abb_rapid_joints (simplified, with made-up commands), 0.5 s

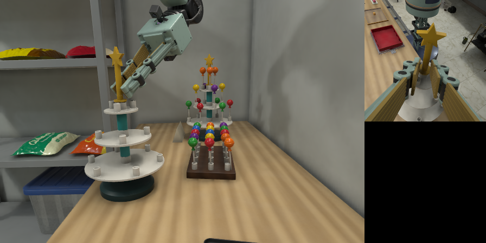R joints 33 68 57 2 107 2, 684 -403 256, -64 45 -63, 57 82 0, 23. Torso joints 221. Base. Camera 125 -542 296, 97 1 -23, 0 -100 -3
MoveAbsJ [32.5,67.5,56.8,2.0,106.9,2.2], v10, fine, tool0;
g_MoveTo 22.6;
Set_torso [220.8];
Set_base [0.0,0.0,0.0];

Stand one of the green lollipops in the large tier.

MoveAbsJ [32.5,68.1,54.7,2.0,108.6,2.4], v20, fine, tool0;
g_MoveTo 32.4;
Set_base [-0.1,0.0,0.0];
